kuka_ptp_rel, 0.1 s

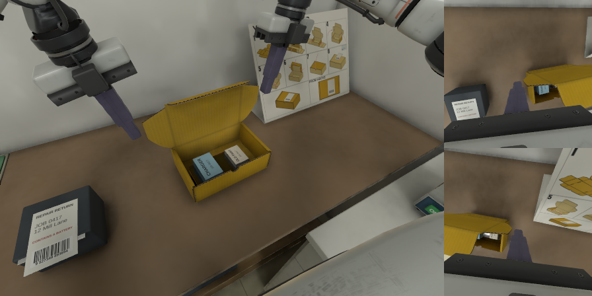R joints 103 47 -89 67 -76 100 -165, 546 -330 159, -2 17 -99, 12 -98 -17, 0. L joints 104 18 -89 79 -74 88 -111, 504 20 158, 2 -17 -98, 12 -98 17, 0. Torso joints 291. Base. Camera 144 -31 440, 63 -27 -73, -39 -92 0

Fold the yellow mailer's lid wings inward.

R: PTP_REL {A1 -0.12, A2 -0.33, A3 0.13, A4 0.64, A5 0.10, A6 -0.22, A7 0.96}
R: GRIP(0.1)
L: PTP_REL {A1 -0.06, A2 -0.98, A3 -0.02, A4 -0.98, A5 -0.07, A6 -0.02, A7 -0.01}
